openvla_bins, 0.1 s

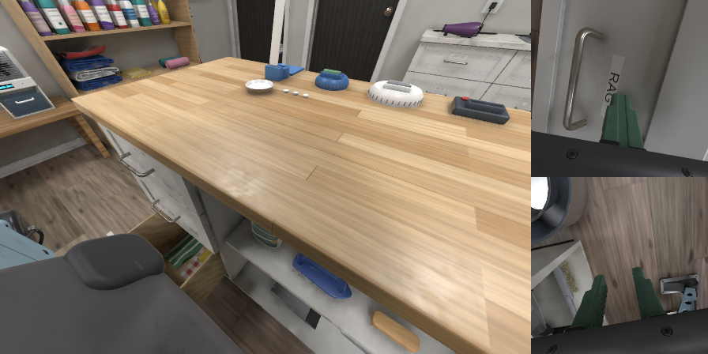R 400 607 153, 1 72 69, -57 57 -59, 31. L -441 370 666, 32 -13 94, 33 -91 -24, 0. Base. Head 35 44. Camera 1042, 0 -72 -69

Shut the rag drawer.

128 128 128 128 128 128 73 133 122 133 128 128 128 0 128 128 128 128 128
